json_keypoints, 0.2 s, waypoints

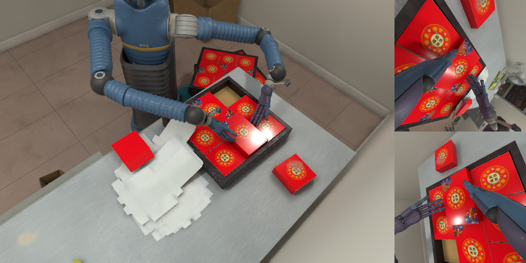R 619 510 959, -76 58 -28, 55 35 -76, 31, tips 62 120 84, 27 160 111, 4 172 118, -18 163 112. L 573 631 981, 70 -70 11, -28 -14 95, 31, tips 62 -120 84, 27 -160 111, 4 -172 118, -18 -163 112. Camera 1461 357 2063, -56 0 -83, -5 100 3
{"right": {"points": [711.1, 439.4, 992.5, 605.7, 500.6, 978.7, 633.3, 518.5, 940.2], "thumb": [61.7, 120.4, 83.8], "index": [27.0, 160.4, 110.8], "middle": [4.4, 171.7, 117.8], "ring": [-18.2, 162.6, 111.9]}, "left": {"points": [488.9, 715.3, 968.1, 565.8, 627.3, 1005.1, 580.2, 634.2, 956.7], "thumb": [61.7, -120.3, 84.0], "index": [27.0, -160.5, 110.8], "middle": [4.1, -172.0, 117.7], "ring": [-18.3, -162.5, 112.0]}}

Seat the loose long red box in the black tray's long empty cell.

{"right": {"points": [711.1, 436.8, 972.0, 605.3, 497.3, 961.6, 630.3, 516.1, 925.8], "thumb": [61.8, 120.5, 83.9], "middle": [6.2, 166.3, 123.8], "ring": [-18.2, 162.3, 111.9]}, "left": {"points": [491.3, 709.1, 955.4, 567.2, 620.1, 991.2, 581.4, 626.9, 946.4], "thumb": [61.8, -120.6, 84.1], "index": [27.1, -160.6, 110.7], "middle": [4.1, -165.8, 122.8], "ring": [-18.2, -162.4, 111.9]}}
